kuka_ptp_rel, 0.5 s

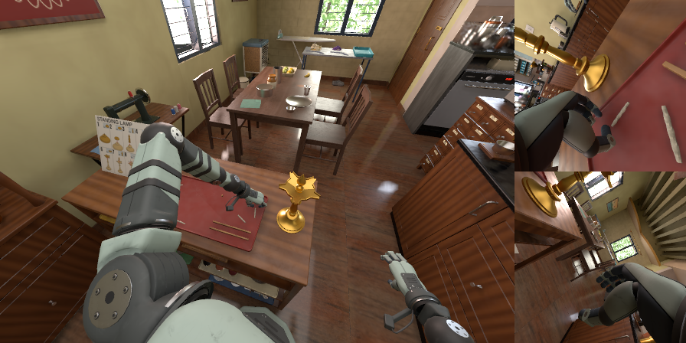R joints 114 55 12 128 -34 38 -108, 467 -218 950, 43 -1 -90, 78 50 36, 52, tips 13 7 104, 18 71 105, 4 71 105, -11 72 102. L joints 113 44 10 99 -13 -8 -102, 479 278 872, 13 8 -99, -47 88 1, 9, tips 14 -24 90, 15 -55 91, 5 -37 63, -9 -34 56. Torso joints 814. Base. Head 33 46. Camera 122 43 1548, 58 37 -72, 54 -84 0

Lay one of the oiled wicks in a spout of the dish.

R: PTP_REL {A1 -0.03, A2 -0.06, A3 0.03, A4 -0.08, A5 0.05, A6 -0.01, A7 0.11}
R: GRIP(51.6)
L: PTP_REL {A1 -4.40, A2 -0.29, A3 1.03, A4 -0.97, A5 -1.68, A6 3.08, A7 0.14}
L: GRIP(9.8)
